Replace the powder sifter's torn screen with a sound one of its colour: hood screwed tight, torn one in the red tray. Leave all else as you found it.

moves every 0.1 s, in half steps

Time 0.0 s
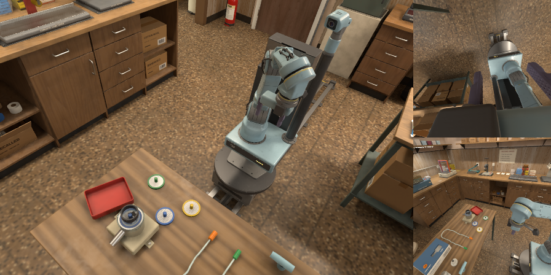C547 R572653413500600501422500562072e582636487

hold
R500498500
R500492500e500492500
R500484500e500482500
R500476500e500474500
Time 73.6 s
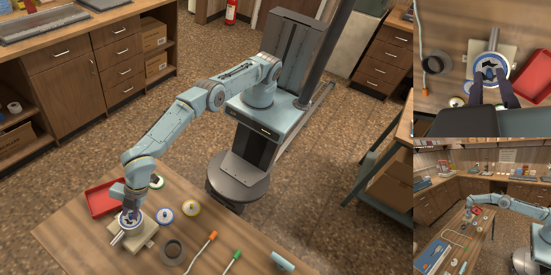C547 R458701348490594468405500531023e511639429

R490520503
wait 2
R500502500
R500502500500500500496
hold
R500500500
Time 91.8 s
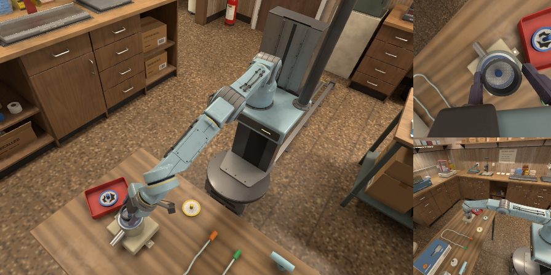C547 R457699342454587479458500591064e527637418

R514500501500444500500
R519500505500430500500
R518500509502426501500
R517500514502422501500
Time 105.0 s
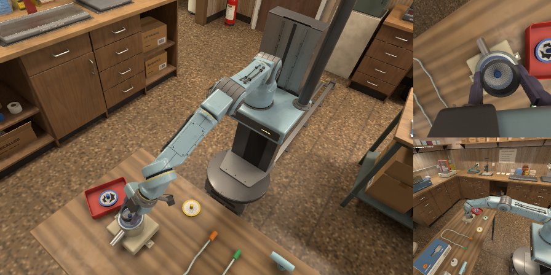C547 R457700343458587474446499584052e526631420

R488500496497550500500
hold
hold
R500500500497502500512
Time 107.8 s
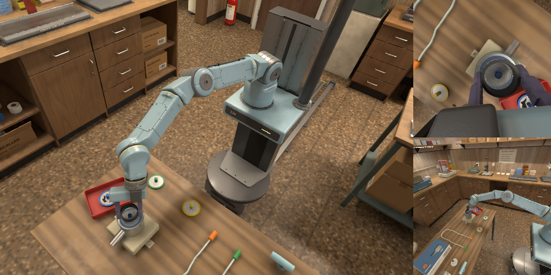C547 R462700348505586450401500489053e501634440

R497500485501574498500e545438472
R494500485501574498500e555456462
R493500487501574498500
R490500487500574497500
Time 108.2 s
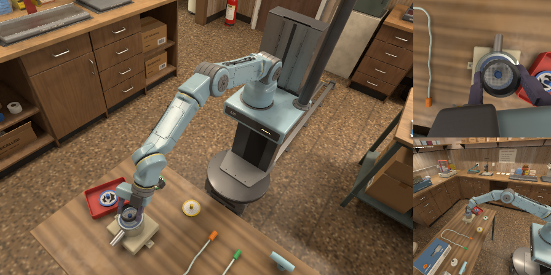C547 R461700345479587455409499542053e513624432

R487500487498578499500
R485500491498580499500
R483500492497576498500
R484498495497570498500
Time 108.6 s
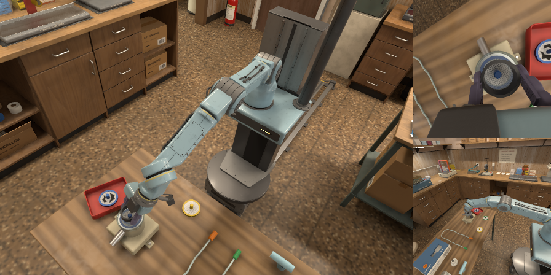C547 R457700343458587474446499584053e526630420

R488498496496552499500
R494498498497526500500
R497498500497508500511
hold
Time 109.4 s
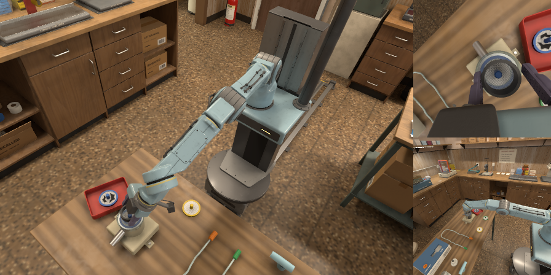C547 R457700343456587477453500588064e527638418

R518500499500438500500
R519500508500428500500
R517500514500424500500
R516498515500424500500
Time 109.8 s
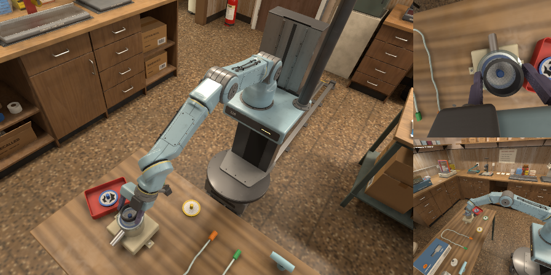C547 R461700344474587458414500552064e520625426

R515500514500426500500
R509500517500428500500
R507500521500426500500
R502500520500426500500e441554543
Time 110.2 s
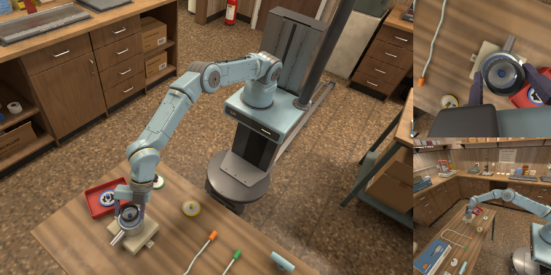C547 R464699348500587450400500499064e507626437

R502502520500426500497e451572530
R494502518500440500500e477572507
R493502512500454500500
R494502505500472500460
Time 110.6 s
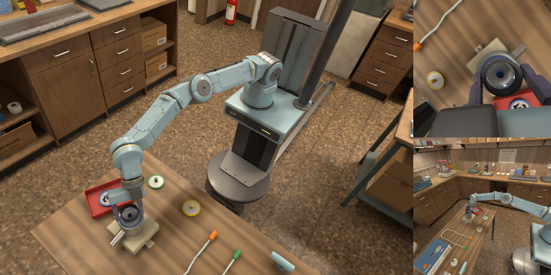C547 R463700351520587454409500460059e501641439

R497502500500486500460
R498500499500504500460
R502500494500522500490
R503500490500540500490
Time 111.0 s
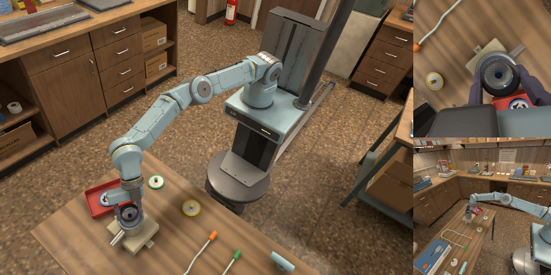C547 R462700350518587453407500463053e501642439

R501500486498556499490e506428512
R501502483498568499500e530424488
R498500483501572498500e547436468
R495500484501574498500e558452459
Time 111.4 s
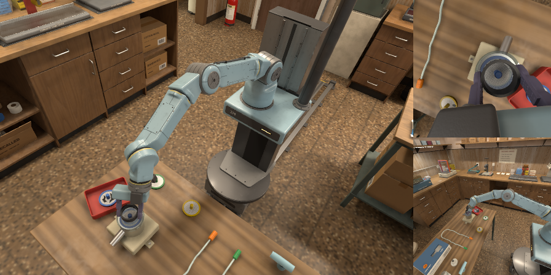C547 R462700347492587451401500515053e506627437

R491500485500574497500
R490502487500576497500
R487502487498578499500
R486500489498580499500
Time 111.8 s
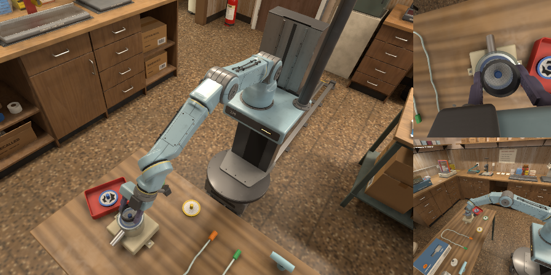C547 R459700344467587463424499565053e520625426

R483500492497578498500
R482500494497570498500
R487498497496554499500
R494500498497528500500
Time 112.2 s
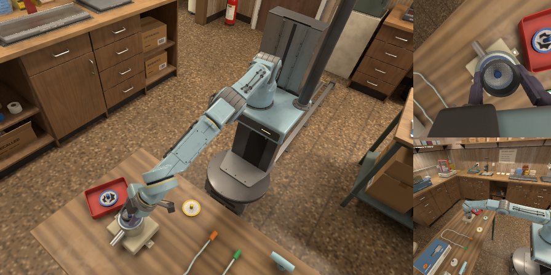C547 R457700343454587481459499591053e528638417

hold
hold
R498500499497502500511
hold
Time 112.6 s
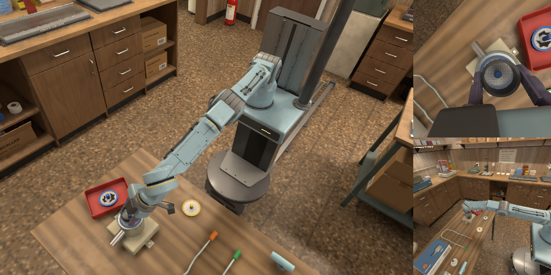C547 R457700343454587481460499592058e527640417

hold
R499498502
R500498500498498499500
R506498499500476500500
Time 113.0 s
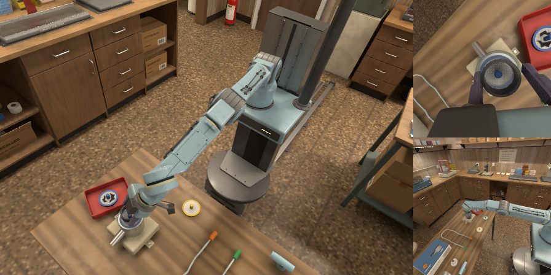C547 R457700343455587479458500591064e527639417

R514500498500450500500
R520500503500434500500
R519500508500426500500
R517500514500422500500
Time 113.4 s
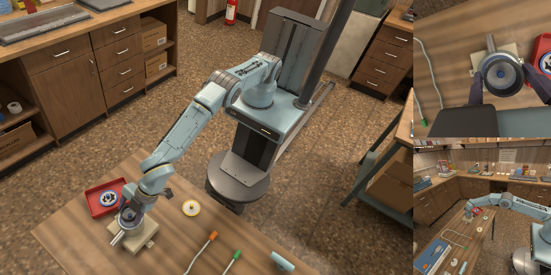C547 R461700343471587460420500560064e522626424

R515500517500422500500
R511498519499422502500
R509500517499424502500
R507502521500424500500e439542546
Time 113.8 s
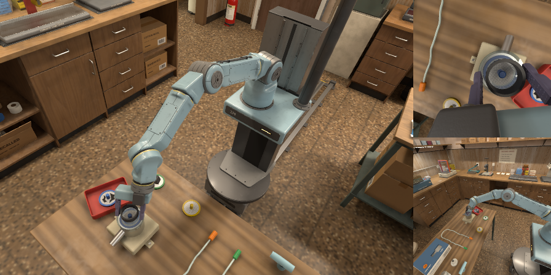C547 R464700347497587450400499505064e508625436

R504502521501424498500e446566537
R497500520501432498497e465578519
R492502514500450500500
R491502508500464500460
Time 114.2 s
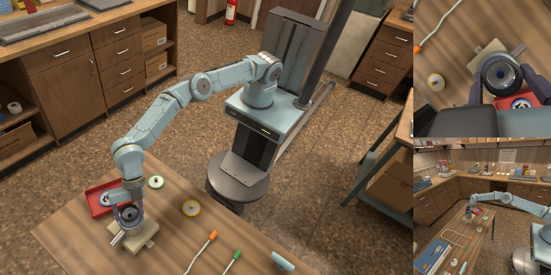C547 R463700351519587454407500462059e501639440

R496502502500480500460
R498502499500496500460
R501502496500514500490
R502502491500532500490
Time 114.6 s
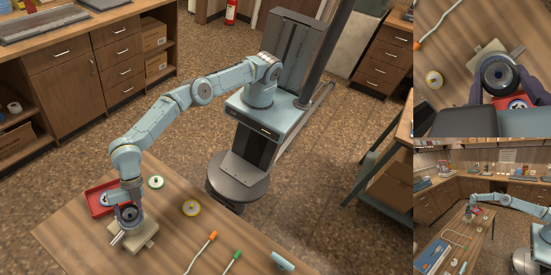C547 R462700350518586453407500464053e501643438

R503502487500550500490e501432516
R501502483500564500500e524422498
R498502483501572498500e541432476
R495502484501572498500e551450464
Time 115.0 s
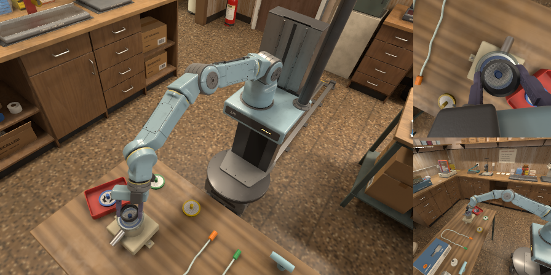C547 R462700347494587450401500511053e505628438

R494502485501572498500
R491502485500574497500
R488502486498576499500
R486502489498580499500
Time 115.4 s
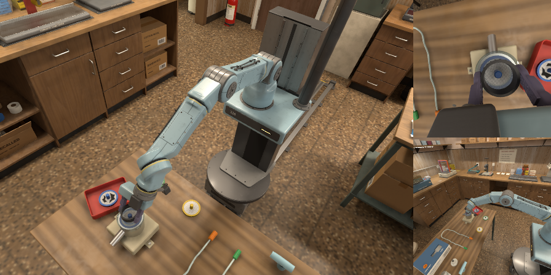C547 R460700344469587461421499561053e519624427

R485502491498576499500
R482500494497572498500
R484500495497562498500
R491500498497538500500
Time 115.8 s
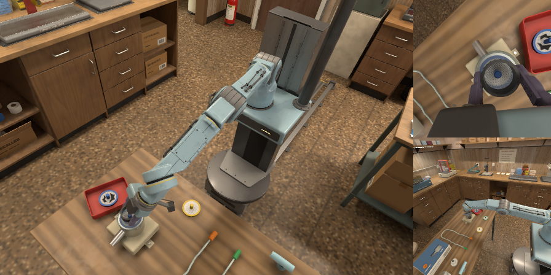C547 R457700343455587481458499591053e528637418

R496500499497514500511
R498500499497504500500
hold
hold
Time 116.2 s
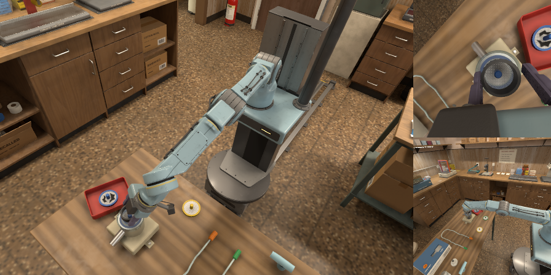C547 R457700343454587481461500592064e528640417

R500500500500496500500
R507500498500474500500
R516500499500448500500
R520498503500432500500
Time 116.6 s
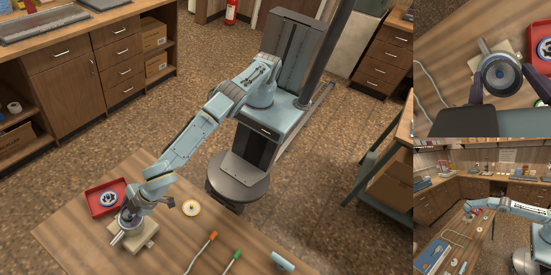C547 R459700343461587470439500579064e527633419

R520500510500424500500
R517500514500420500500
R515500517500422500500
R512498517500424500500
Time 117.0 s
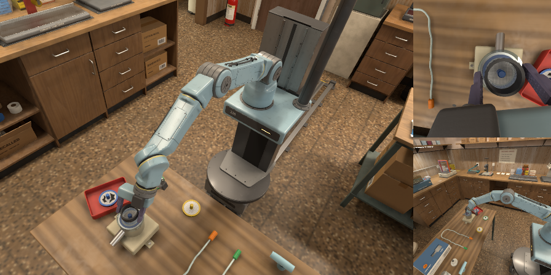C547 R462700345484587453405500532064e515624431

R508500519500426500500
R505502519500426500500e439544546
R502502520500426500500e446564537
R497500520500432500497e464574517
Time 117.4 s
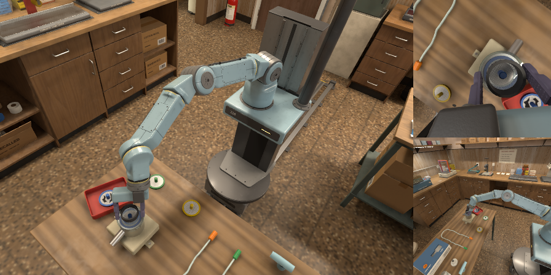C547 R464700349511587451402500478064e502632440

R493502515500448500500
R491502508500464500460
R494502501500480500460
R498500499501496498460
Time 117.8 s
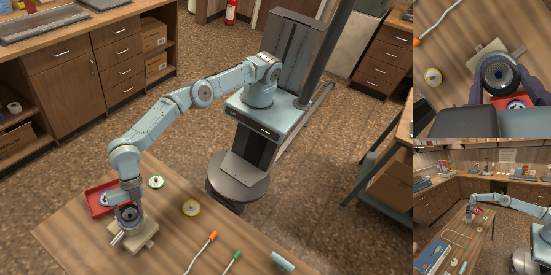C547 R462700351521587455410500457053e502644437

R501502496500514500490
R502500491498532499490
R503502487498550499490e499430517
R501502483500566500500e521424496
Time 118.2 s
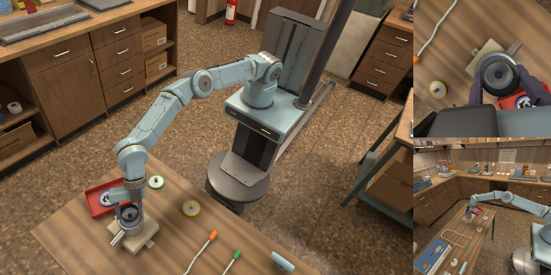C547 R462700349508586450401500484053e501636440

R498502483501572498500e540432478
R495502484501572498500
R494502485501572498500
R491502485500574497500
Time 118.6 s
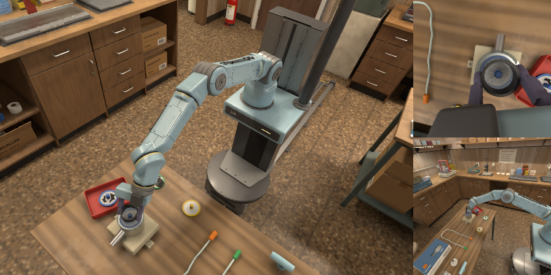C547 R461700346481587454407499536053e511624434

R488502486500576497500
R484502488500578497500
R485502491498576499500
R483500492497572498500
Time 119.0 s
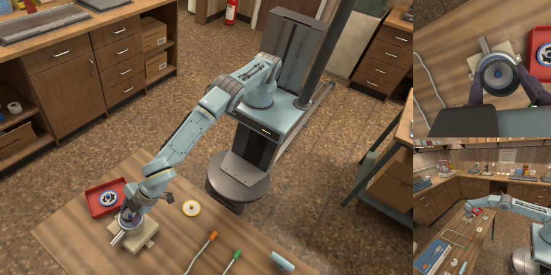C547 R458700343460587471441499581053e525629421

R484500495497562498500
R490500497497538500500
R496500499497514500500
hold
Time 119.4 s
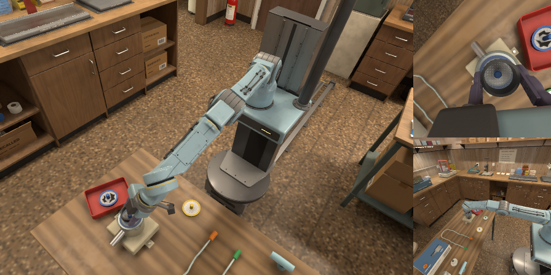C547 R457700343454587481461499592053e527640417

hold
R498500499497500500511
hold
hold
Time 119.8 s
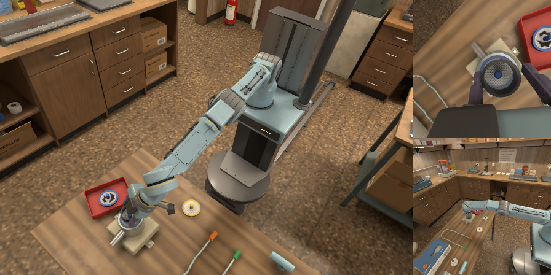C547 R457701343454587481461500592064e527640417

hold
R500500500500496500500
R508500499500474500500
R516500499500448500500
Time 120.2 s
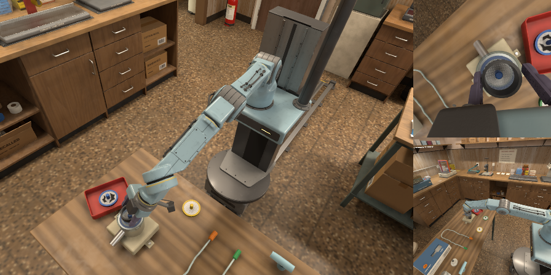C547 R458701342457587475449500586064e527637418

R520498503500430500500
R518500509500426500500
R517500514500424500500
R516500515500424500500
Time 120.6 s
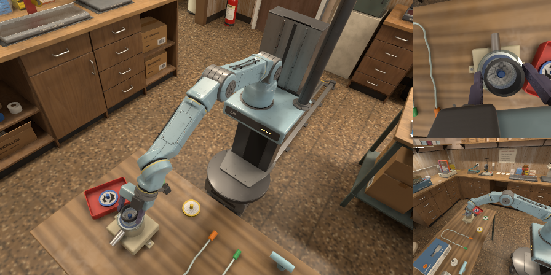C547 R461701344474587458415500552064e518624428

R511498516500426500500
R509500517500426500500
R505502519500426500500
R504502521500426500500e446562534
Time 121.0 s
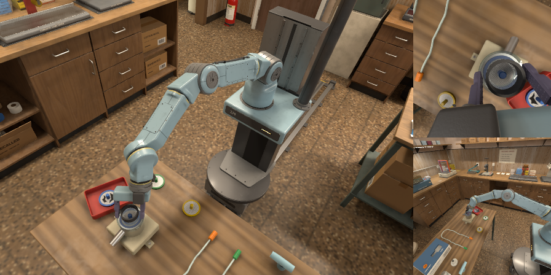C547 R464700348504587450400500492064e505628438

R500502520500432500497e460574522
R492500517500448500500
R491502508500464500460
R495502504500478500460
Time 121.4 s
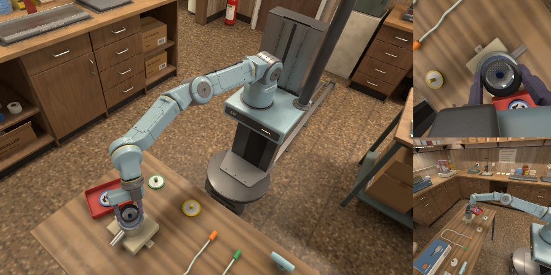C547 R462700351520586454409499458054e501642439

R497502500501492498460
R501502496501514498490
R502502491500532500490
R503502487500548500490
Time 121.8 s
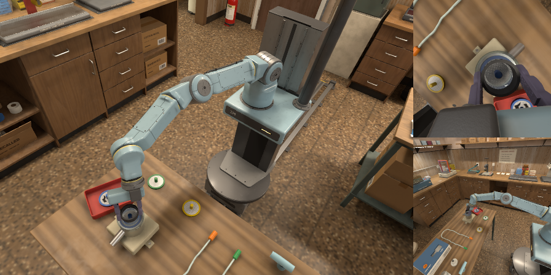C547 R462700350517586453406500467053e501640439

R502502484500562500500e520422498
R498502483500570500500e540426478
R495502484500572500500e549444467
R494502485500574500500
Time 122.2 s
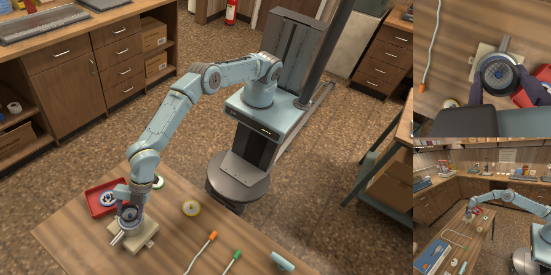C547 R461700346489586451402501522053e507627437

R491502485500576500500
R488502486500576500500
R486502489501578498500
R485502491501578498500
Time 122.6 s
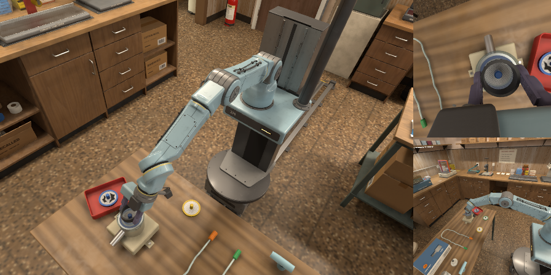C547 R459700344465587465430501571053e521626425

R482502494500574500500
R484500495500564500500
R490500497500542500500
R496500499499514502511
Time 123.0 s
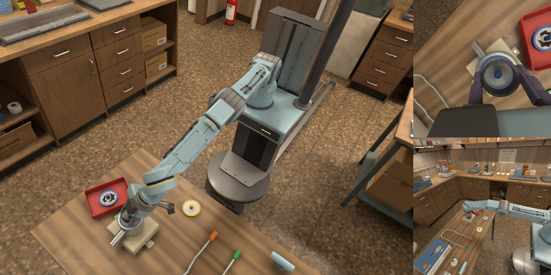C547 R456701343454587480461500592053e527639417

hold
hold
hold
R500500500500498500500
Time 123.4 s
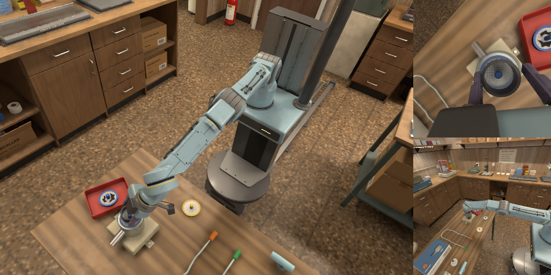C547 R457701343454586480460500592064e528639417

R506500499500476500500
R516502499502450501500
R520500503502432501500
R519500508500426500500
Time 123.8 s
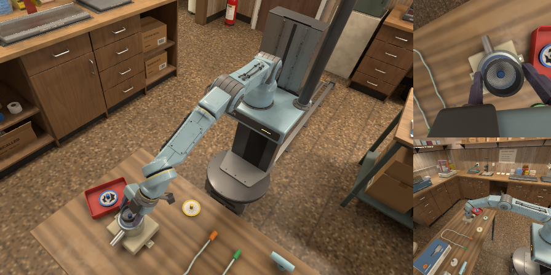C547 R460701343465587465429500570064e525629421

R516498512500424500500
R516498515500424500500
R512500517500426500500
R508500519500426500500
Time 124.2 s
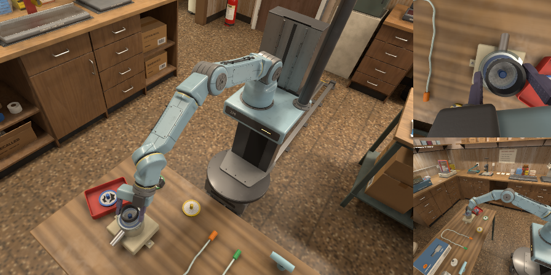C547 R463701346490587451402500520064e511624433

R505500519500428500500e443538544
R504500518500428500500e447560535
R500502520500432500497e460572519
R492502517500444500500e484572501
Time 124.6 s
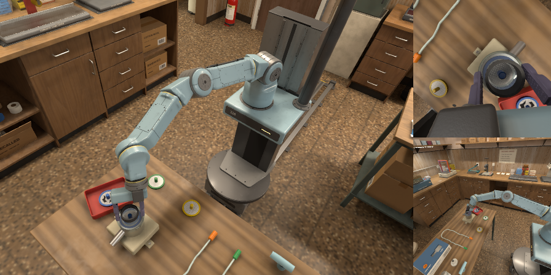C547 R463700350515586452405500470061e501635441

R491502508501460498460
R495502504501478498460
R499502502500492500460
R500502497500510500490
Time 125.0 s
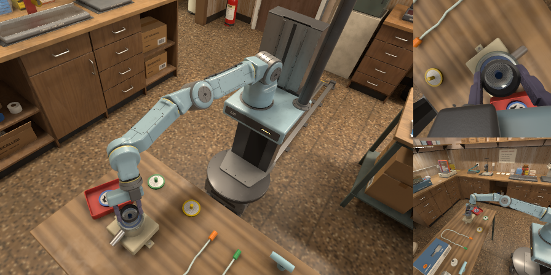C547 R462700351522586455410500457053e502645437

R501502493500530500490
R501502488500548500490
R501502486500562500500e514420505
R499502484500570500500e537422478
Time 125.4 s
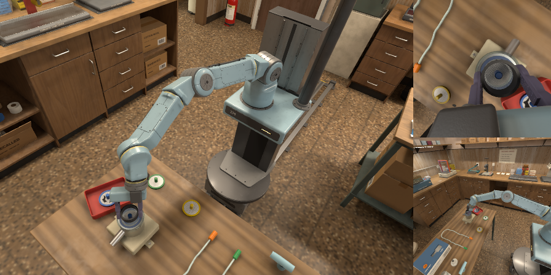C547 R462700348504586450400501493053e502634440

R495502484502574501500e554438463
R494502485502574501500e560458453
R491502485502574501500
R489502489500576500500
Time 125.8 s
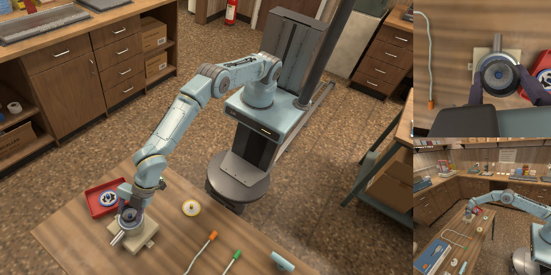C547 R460701345477587456412501547053e514625431

R486502489500578500500
R483502492500578500500
R482502494500576500500
R484500495500568500500
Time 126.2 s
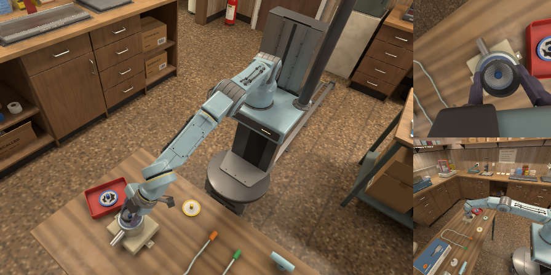C547 R457701343457587475449500586053e527632419

R490500497500544500500
hold
hold
R500500500499500502511
